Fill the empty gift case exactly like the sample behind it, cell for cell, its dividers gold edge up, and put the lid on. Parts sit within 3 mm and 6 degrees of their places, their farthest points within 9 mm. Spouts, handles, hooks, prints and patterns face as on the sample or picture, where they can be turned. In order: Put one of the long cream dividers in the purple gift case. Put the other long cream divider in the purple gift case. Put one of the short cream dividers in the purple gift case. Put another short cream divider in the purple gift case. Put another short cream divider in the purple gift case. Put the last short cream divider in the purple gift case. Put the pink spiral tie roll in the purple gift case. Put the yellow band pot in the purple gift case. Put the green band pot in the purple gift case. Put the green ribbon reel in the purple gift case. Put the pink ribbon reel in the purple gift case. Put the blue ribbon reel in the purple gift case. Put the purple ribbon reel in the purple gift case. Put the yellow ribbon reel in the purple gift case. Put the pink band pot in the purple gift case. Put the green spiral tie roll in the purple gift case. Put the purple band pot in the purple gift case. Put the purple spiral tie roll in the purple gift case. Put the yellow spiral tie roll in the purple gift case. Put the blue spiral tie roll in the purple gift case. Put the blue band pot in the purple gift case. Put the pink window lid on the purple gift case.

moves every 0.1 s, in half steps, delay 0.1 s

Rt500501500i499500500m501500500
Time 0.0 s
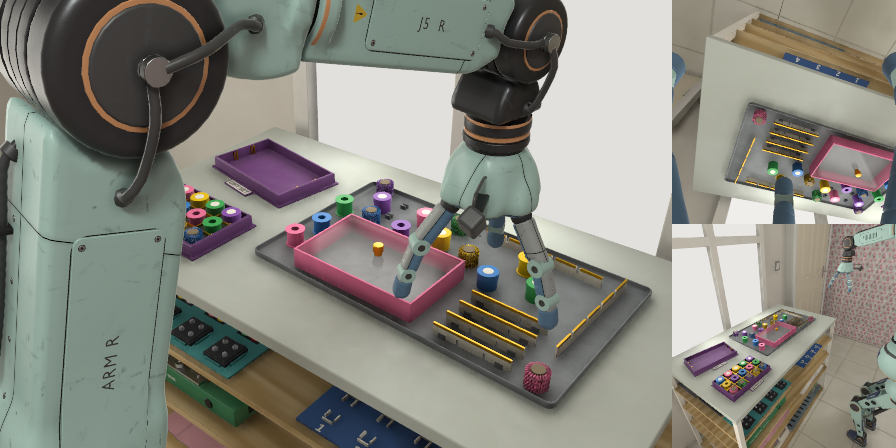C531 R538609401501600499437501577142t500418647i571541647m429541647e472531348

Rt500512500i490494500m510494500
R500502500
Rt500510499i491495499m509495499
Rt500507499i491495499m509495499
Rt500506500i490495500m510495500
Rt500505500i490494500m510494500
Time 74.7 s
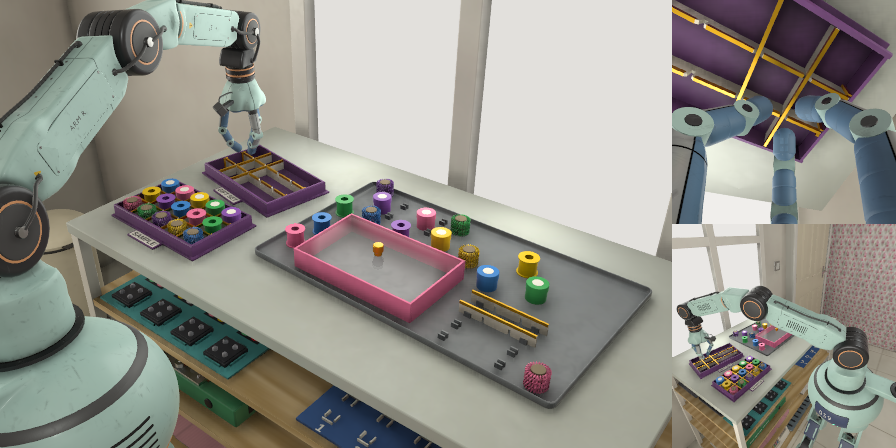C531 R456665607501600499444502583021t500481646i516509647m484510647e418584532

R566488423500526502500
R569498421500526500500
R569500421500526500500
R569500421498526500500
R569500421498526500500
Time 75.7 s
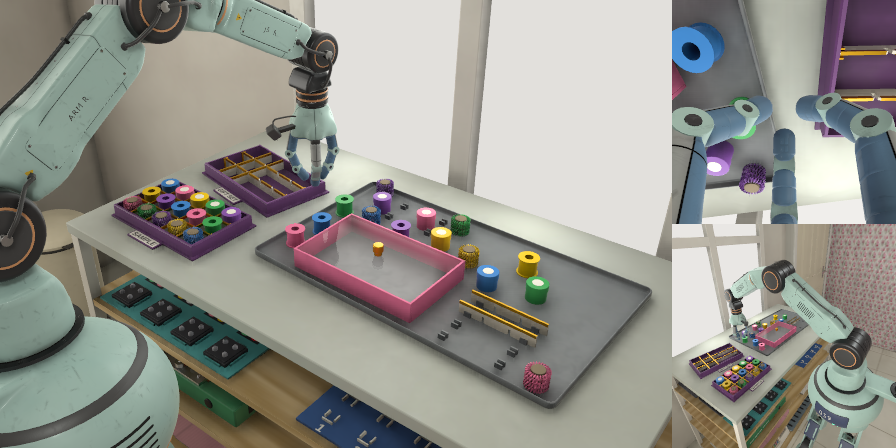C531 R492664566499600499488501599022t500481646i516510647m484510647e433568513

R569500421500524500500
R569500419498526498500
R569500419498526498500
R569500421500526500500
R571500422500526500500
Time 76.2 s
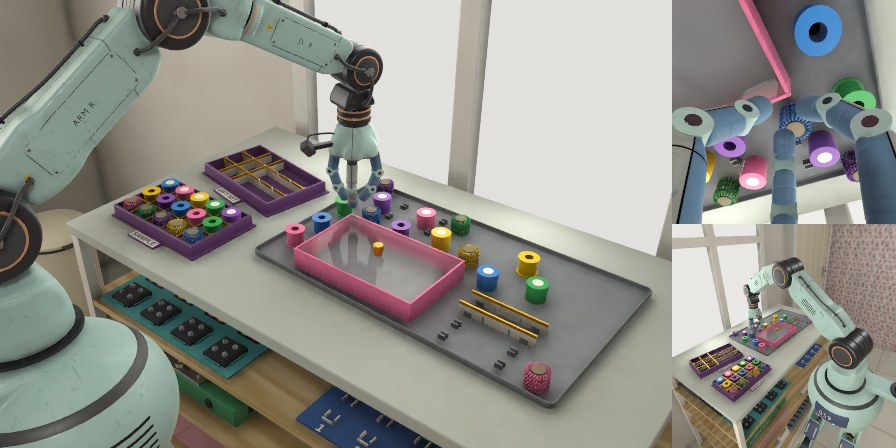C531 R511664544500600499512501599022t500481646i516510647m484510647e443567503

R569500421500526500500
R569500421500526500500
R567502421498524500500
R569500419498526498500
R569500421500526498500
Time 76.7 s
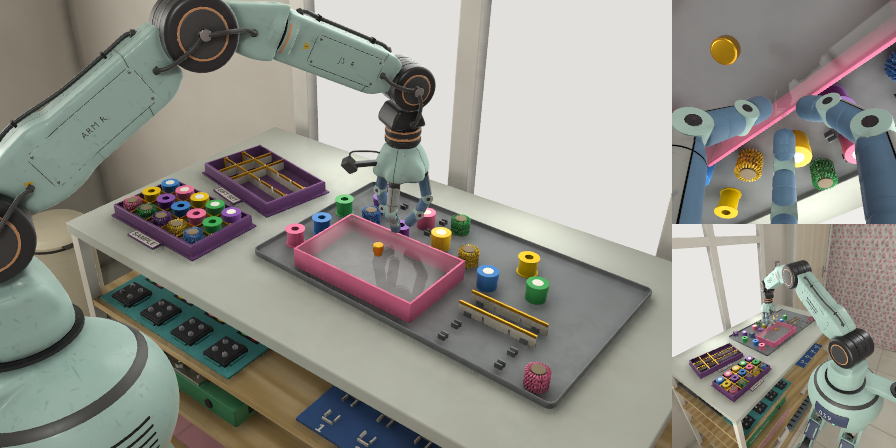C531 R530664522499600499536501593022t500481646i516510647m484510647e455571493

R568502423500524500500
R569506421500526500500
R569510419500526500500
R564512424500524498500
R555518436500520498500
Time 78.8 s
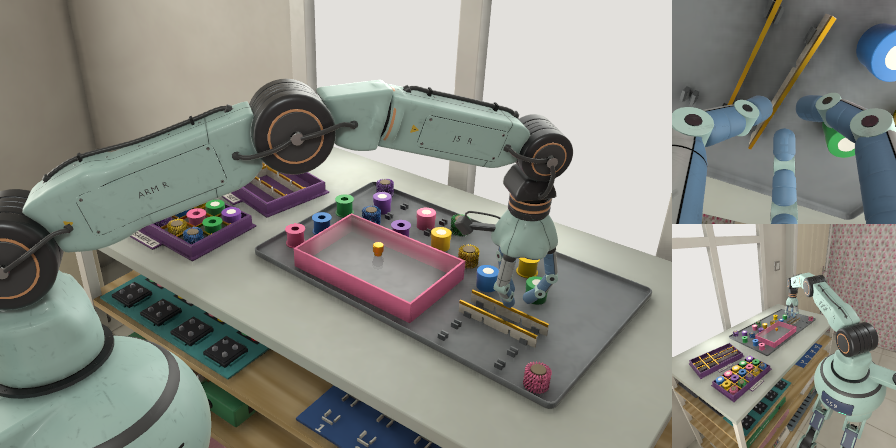C531 R570671479500600501567500575022t500481646i516510647m484510647e486592463

hold
hold
hold
hold
hold
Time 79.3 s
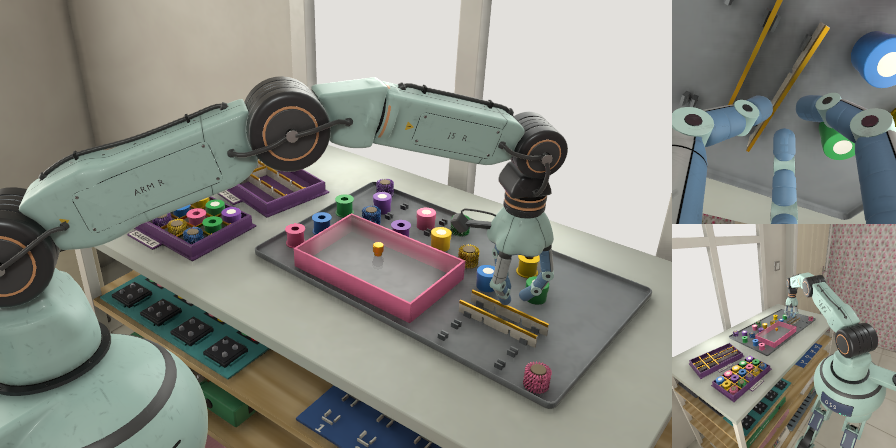C531 R569671480500600500567500575022t500481646i516510647m484510647e486592464

hold
R500506500
R500512498
R500522498
R500528498
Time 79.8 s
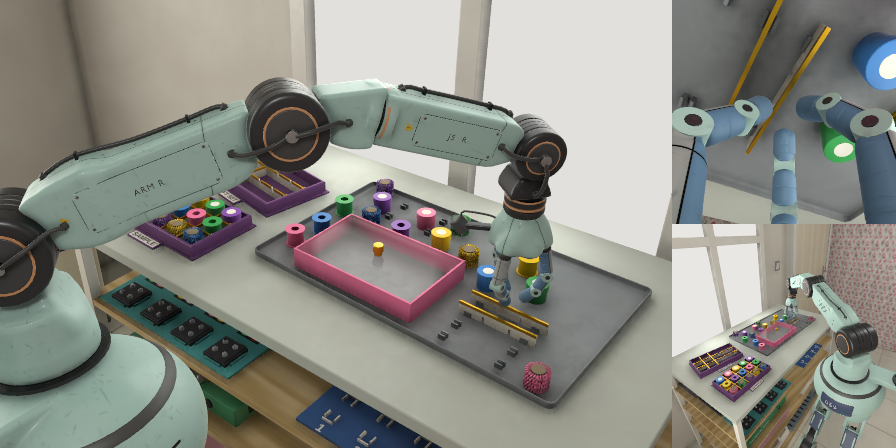C531 R569672480500600500567500575022t500481646i516510647m484510647e486593464

R500526500
R500516500
R500508500
R500502500
hold
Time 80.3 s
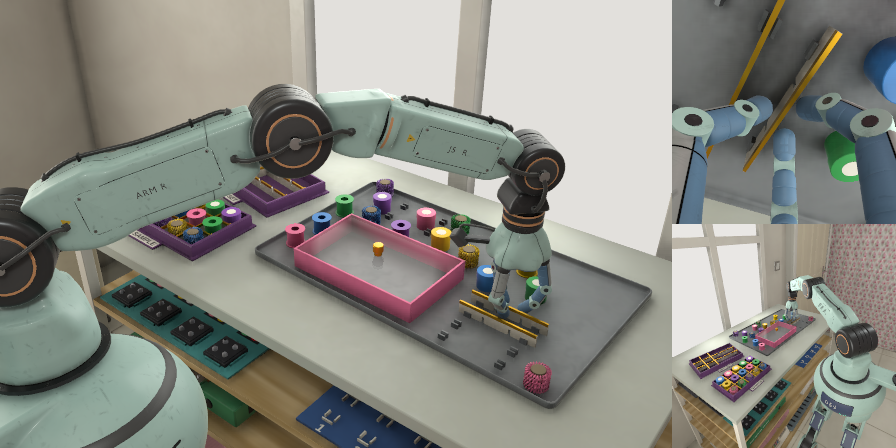C531 R569677480500600500567500575022t500481646i516510647m484510647e487595464

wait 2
R500498500t500505500i495497500m505497500
hold
Rt500505500i495497500m505497500
R500498500t500505500i495497499m505497499
R500490500t500504500i495497499m505497499
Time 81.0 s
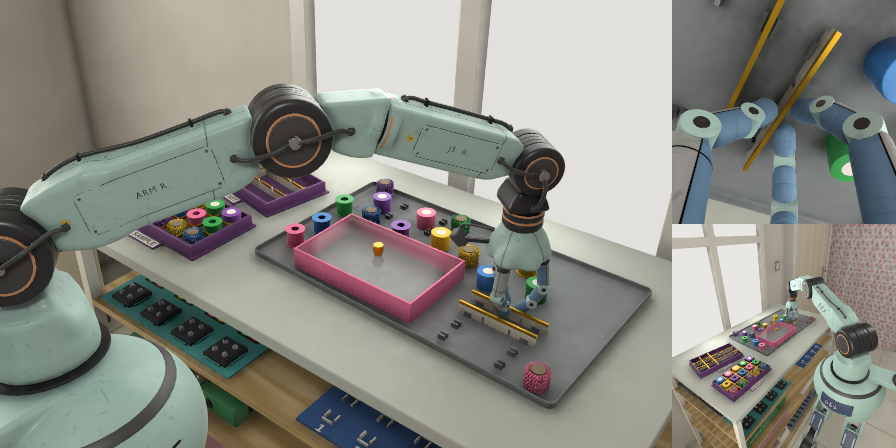C531 R569677480500600500567500575012t500486646i512507647m488507647e487595464

R500478500t500505500i495497500m505497500
R497460503500496500500t500501500i500499500m500499500
R489446512500490500500t500510494i489493492m511493492
R472444533500482500500t500519488i478486482m522486482
R454452551500476500500t500525482i472483474m528483474
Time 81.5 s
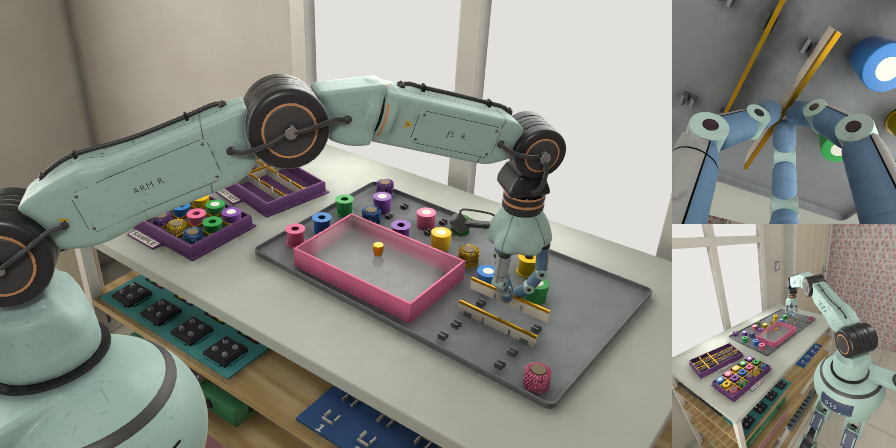C531 R568669481500600500564500577003t500490647i507505646m493505646e485590464

R440470567500474500500t500524484i474483477m526483477
R432486575500472502500
R430496577500472502500i474483477m527483477
R429498578500472500500
R432498577500472500500m526483476
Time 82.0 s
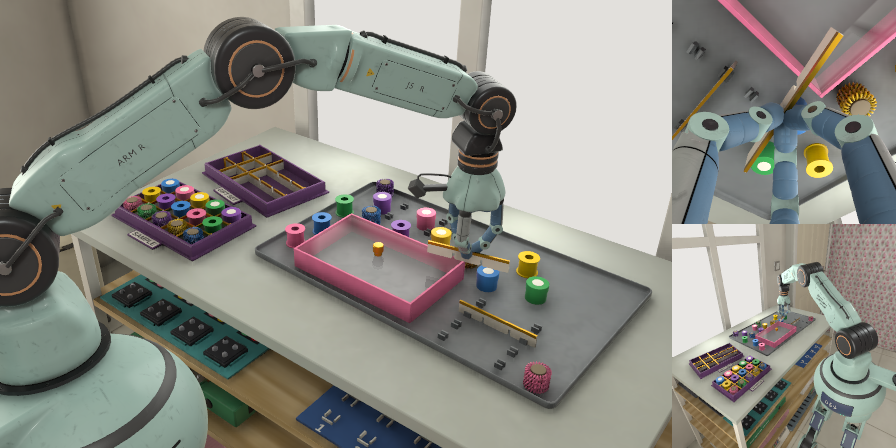C531 R552662499500600500543500590000t500492645i505504644m495504644e473574474

R432500577500472500500
R432500575500472500500
R430500577500472502500
R430500577502472502500
R429498578502472500500
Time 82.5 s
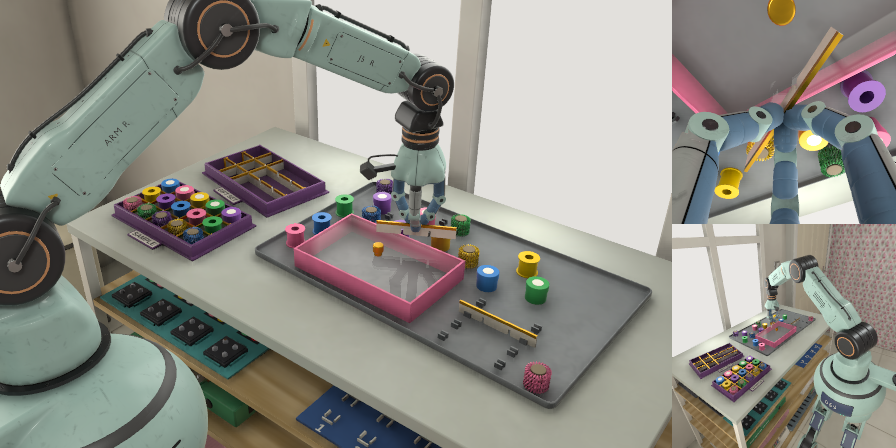C531 R531662522500600500515500599000t500491645i505504644m495504645e459565487

R430498577500472500500
R429500578500470500500
R430500577500472502500
R430500577500472502500
R432500577502472500500
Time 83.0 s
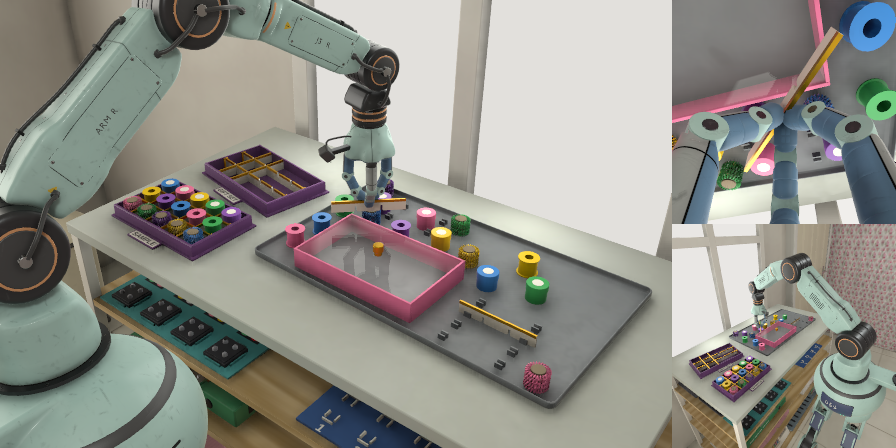C531 R513662541500600500490500600000t500491645i505504644m495504645e450564495

R430500577502472500500
R430500575500472500500
R432500575500472500500
R429502578502472500500
R430504577502472502500
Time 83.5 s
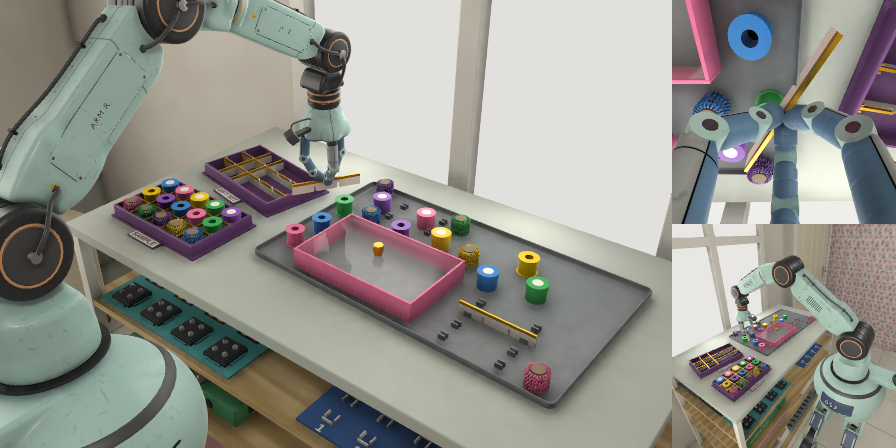C531 R492662564500600500461500592000t500491645i505504644m495504645e438566506

R432506573500472502500
R434510573500472500500
R441518563502476500500
R457520548502484500500
R473520529502490500500
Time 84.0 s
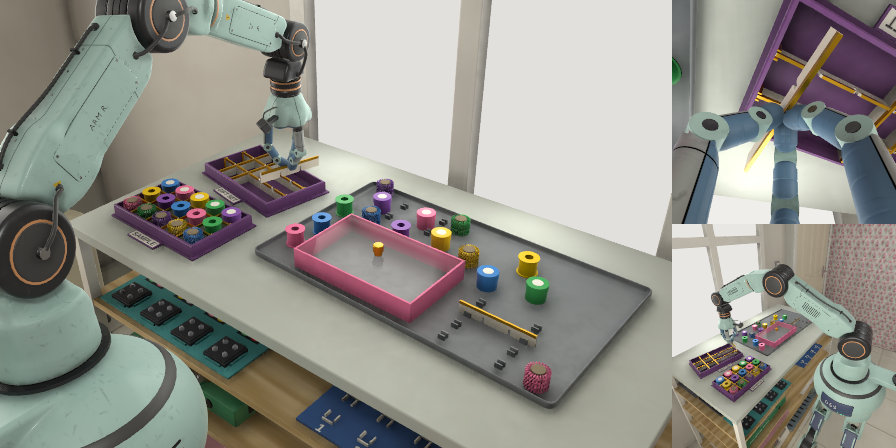C531 R476664582500600500441500581000t500491645i505504644m495504645e432572514

R487518513500494500500
hold
hold
R500500500502500500500
hold
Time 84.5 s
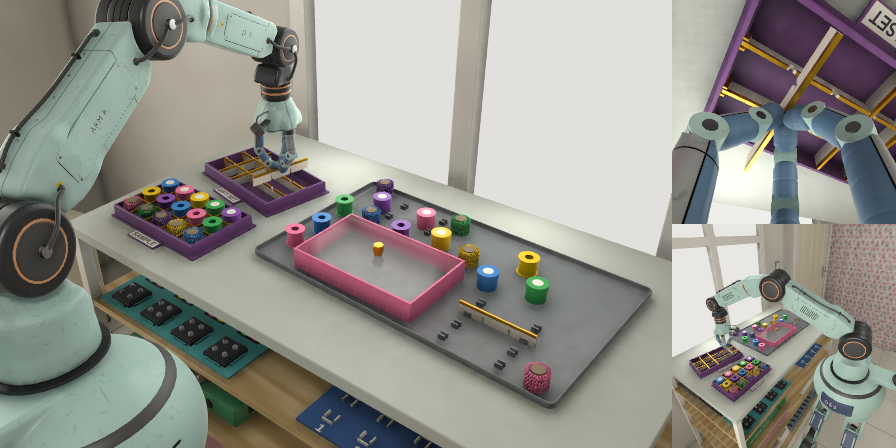C531 R472668586500600500437500578000t500491645i505504644m495504645e431575516

hold
R503504497501502496500
R503510495501502494500
R501512494501500496500
R501512496501500496500
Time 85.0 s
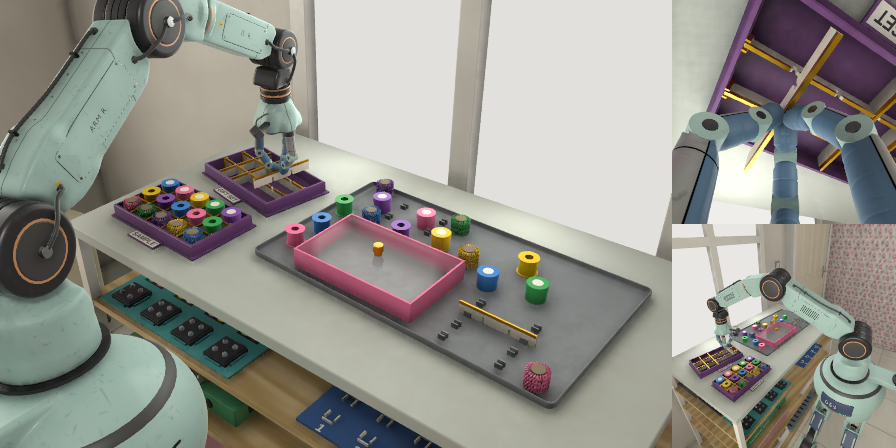C531 R473669586502600501438501578000t500491645i505504644m495504645e430574516

R500510500
R500510500
R498506498
R497504497
hold
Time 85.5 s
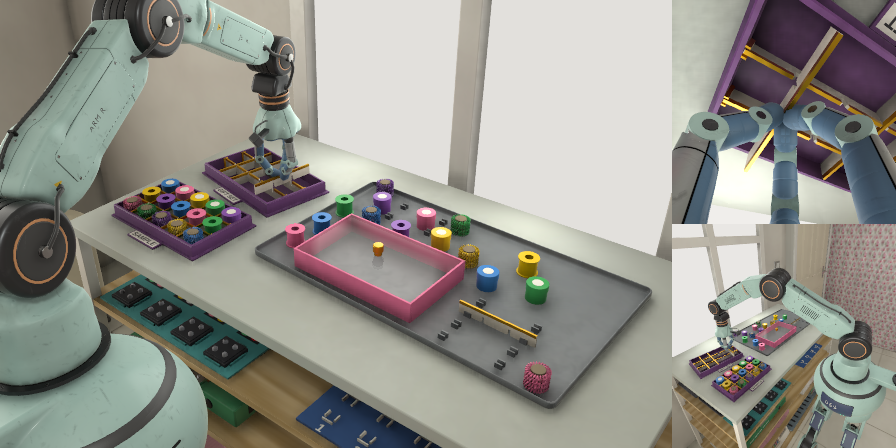C531 R473672585504600501438501578000t500491645i505504644m495504645e430574516

R500504500498500502500
R502504500497500503500
R502504500
R502502500500500502500
hold
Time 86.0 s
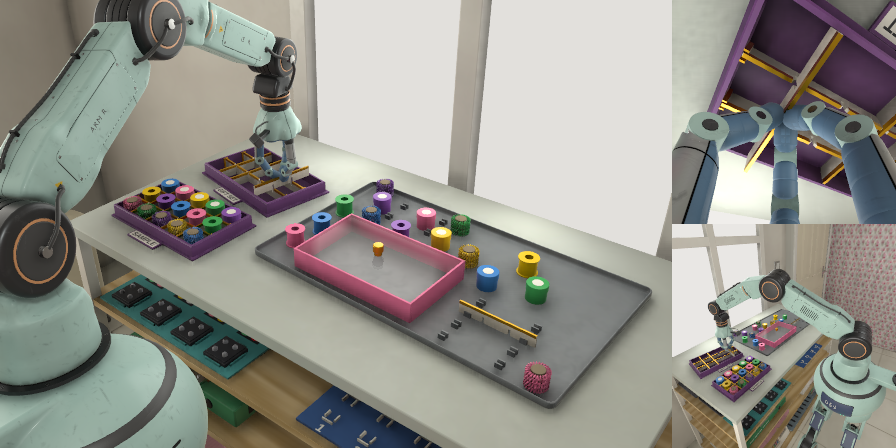C531 R472672585502600500438501578000t500491645i505504644m495504645e431576517

hold
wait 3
R500502502
hold
hold
hold
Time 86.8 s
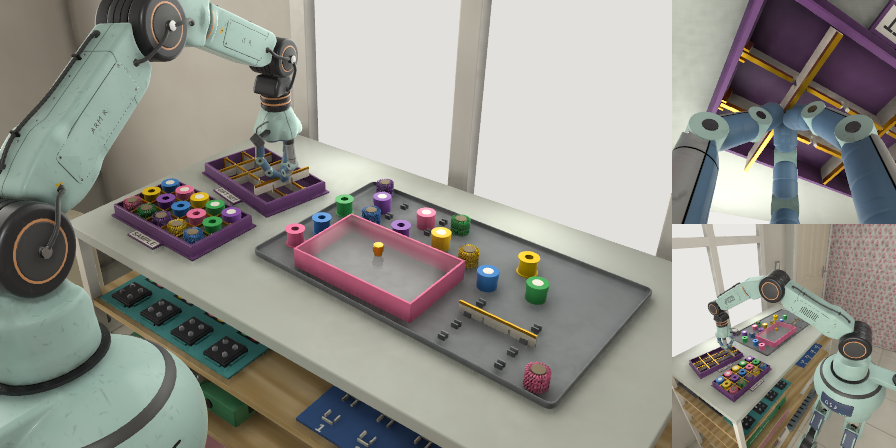C531 R473673585502600500438501578000t500491645i505504644m495504645e431576517

R500506500
R500510500
R500514500
R500518500
R500520500
R500520500
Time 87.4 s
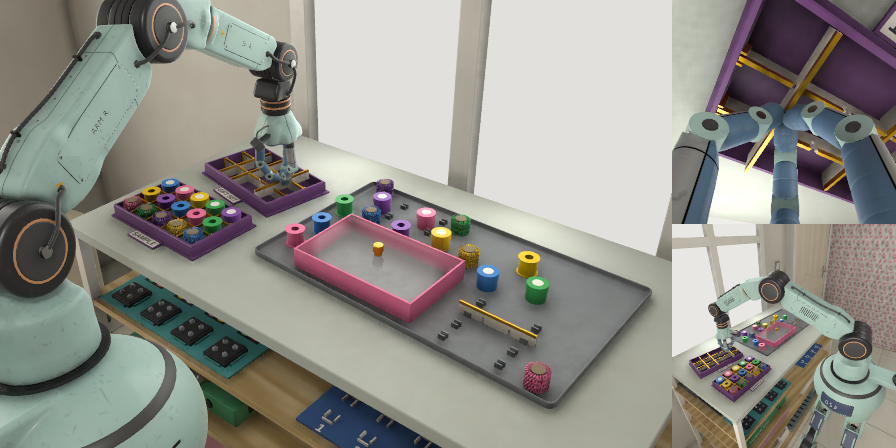C531 R473675585502600500438501578000t500491645i505504644m495504644e431577517

R500516500
hold
hold
R502500500
hold
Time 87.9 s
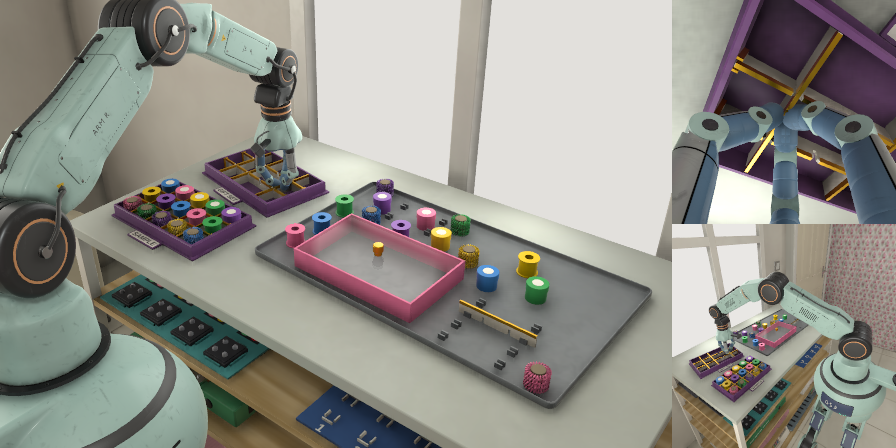C531 R472677585502600500438501578000t500492645i505504644m495504644e431578518

hold
hold
Rt500491500i501500502m498500502
Rt500491498
Rt500491498i501500502
R500502500t500494500
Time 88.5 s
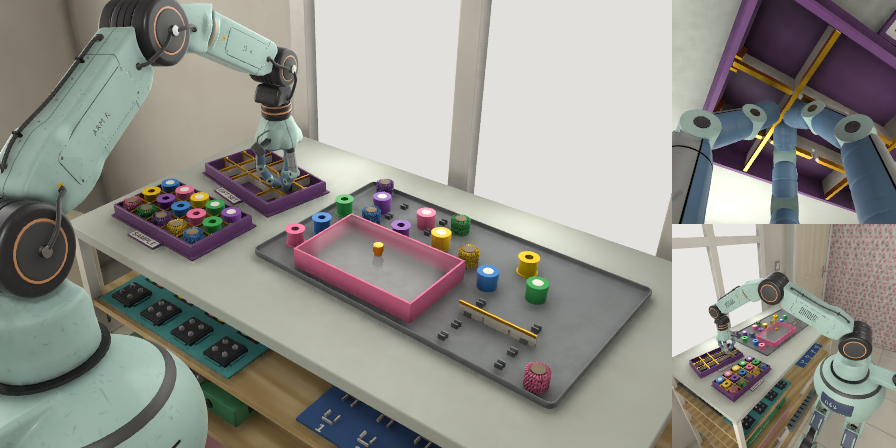C531 R473677585502600500438501578004t500486644i507505646m493505646e431578518

Rt500499502m500499500
Rt500502503
Ri499499499
Ri499499499
hold
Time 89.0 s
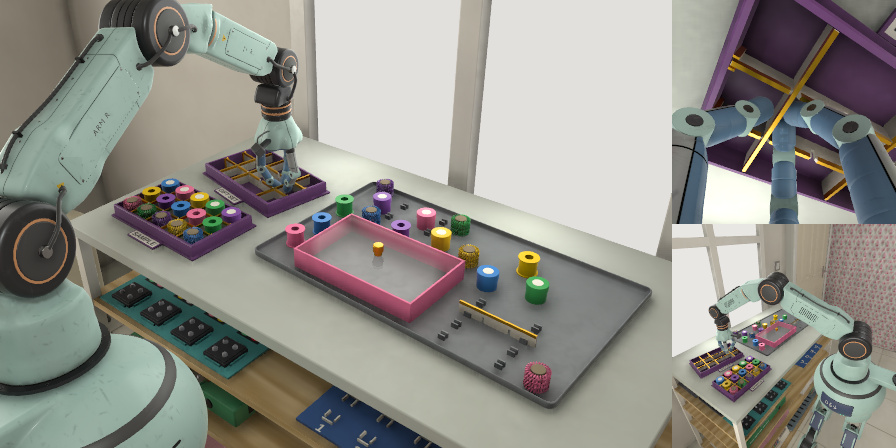C531 R473677585502600500438501578007t500483646i507504647m493504647e432578518

hold
R500496502
R498492502i500501500
R498486502
R500482500t500499500
R500486500
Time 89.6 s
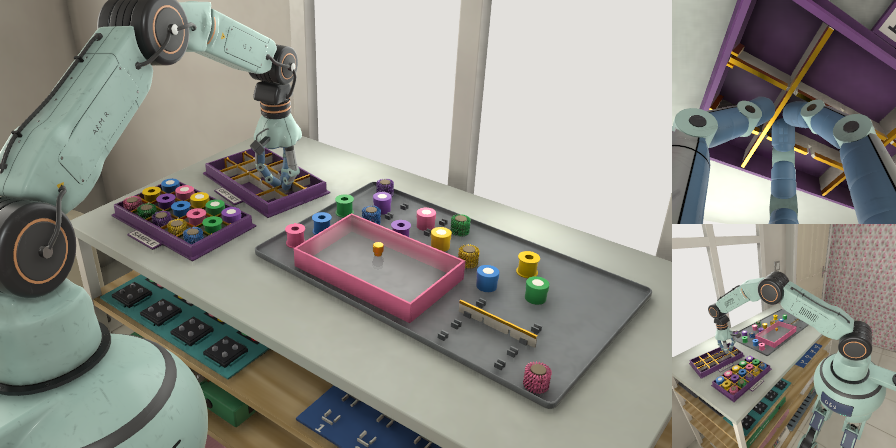C531 R472676585502600500438501578007t500483647i507504647m492504647e431578518

hold
hold
hold
R500490498t500499500i509505500m491506500
R503478497500504500500
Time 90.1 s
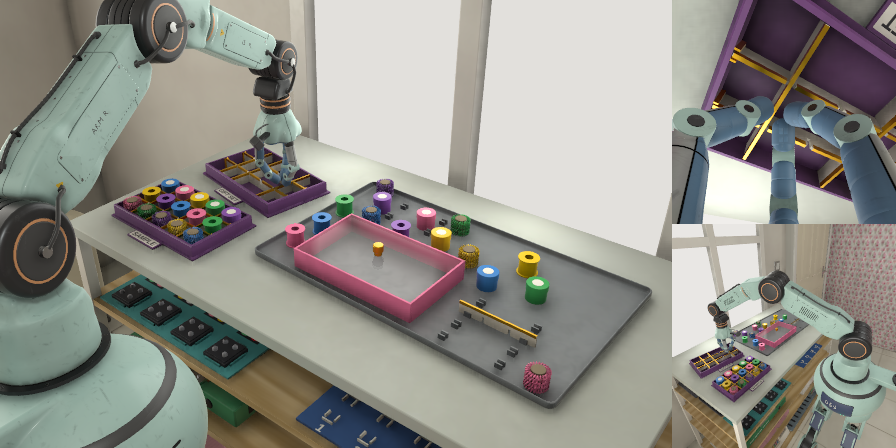C531 R472673585502600500438501578010t500482647i509505646m491505647e431576517

R514464485500510500500t500499500
R528456467500516500500
R546464443500522500500
R560478425500526500500
R567490419500528502500
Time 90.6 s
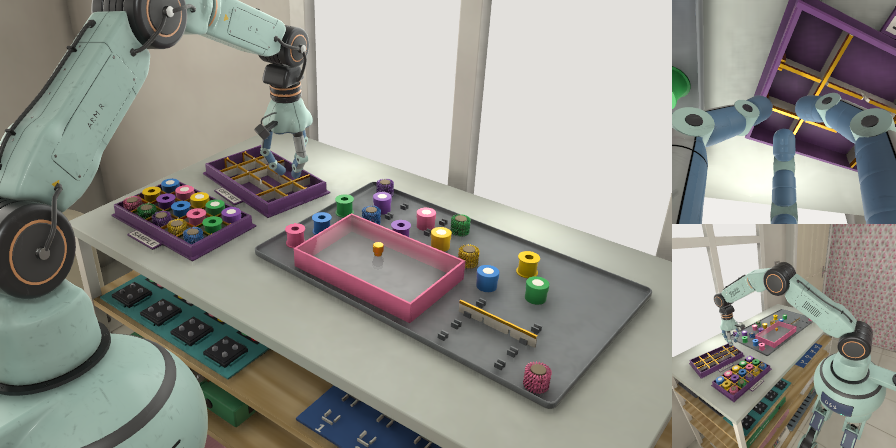C531 R480665576502600500449501586022t500481647i516509647m483510647e432570512

R570496417500530502500
R570500417498530500500
R568500417498530500500
R568500417500530500500
R568500415500530500500
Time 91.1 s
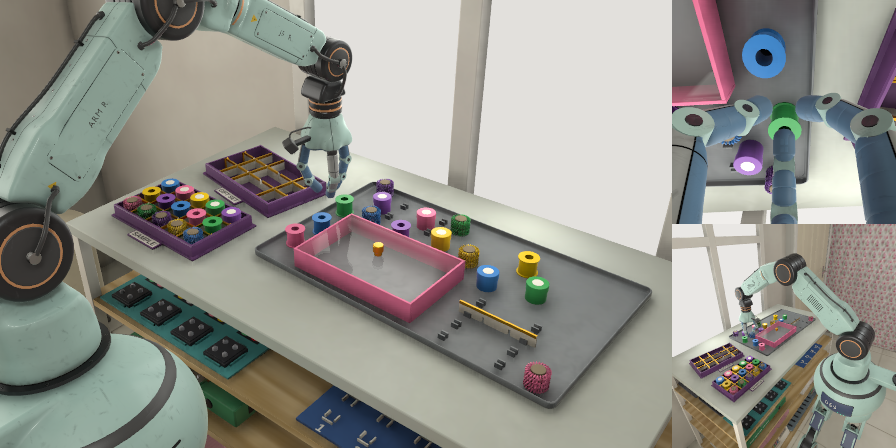C531 R499664553501600500476500597022t500481647i516509647m483510647e441563501

R568500417498528500500
R570500415498530500500
R568500417500530500500
R568500415500530500500
R570500415498530500500
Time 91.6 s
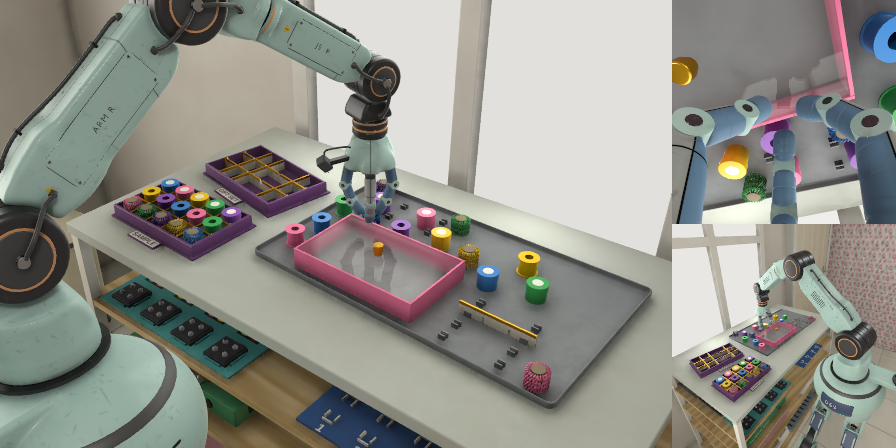C531 R517664530500600500504500600022t500481647i516509647m483510647e451561491

R568500417498528500500
R568500415500528500500
R568500417500528500500
R568500417500530500500
R568500415500530500500
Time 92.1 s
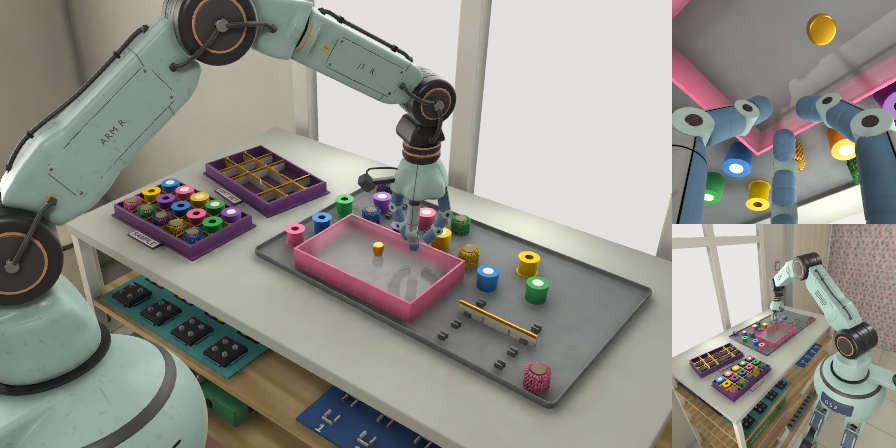C531 R536664507500600500531500595022t500481647i516509647m483510647e462564480

R568502417498530500500
R568504417498530498500
R568508415500530498500
R565512418500528500500
R557518429500524500500
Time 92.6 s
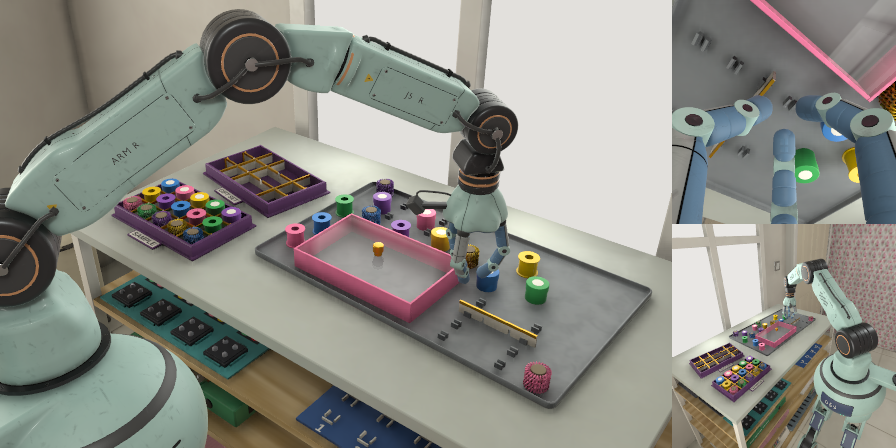C531 R555665484500600500556500583022t500481647i516509647m483510647e474572468

R543524446500520500500
R526522467498512498500
R514520485498506498500
hold
R500504500
